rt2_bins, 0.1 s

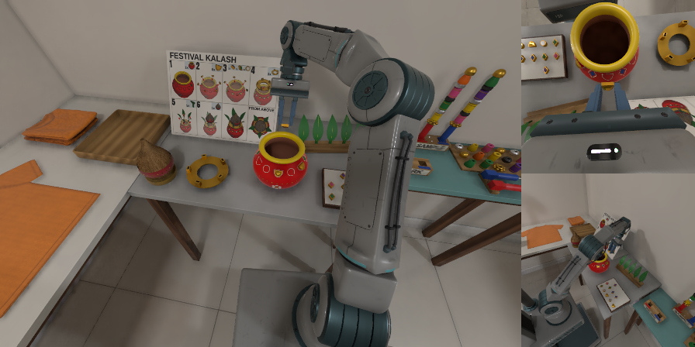R 552 112 157, -44 5 -90, 10 100 1, 22. Base. Camera 0 155 557, 64 4 -77, 6 -100 0

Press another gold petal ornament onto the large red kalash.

0 125 128 120 130 128 128 207 128 128 128
